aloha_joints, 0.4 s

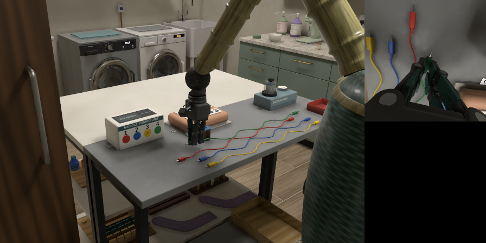R joints 148 5 0 119 -9 -29 -55, 645 -247 903, 1 0 -100, 87 -50 0, 11. Torso joints 570. Base. Camera 82 774 1478, 48 -78 -40, -85 -52 0
[2.575, 0.086, 0.005, 2.070, -0.157, -0.504, -0.955, 0.10, 0.570, 0.000, 0.000, 0.000]

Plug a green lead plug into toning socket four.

[2.597, 0.014, -0.022, 2.040, -0.015, -0.552, -0.746, 0.00, 0.570, 0.000, 0.000, -0.001]
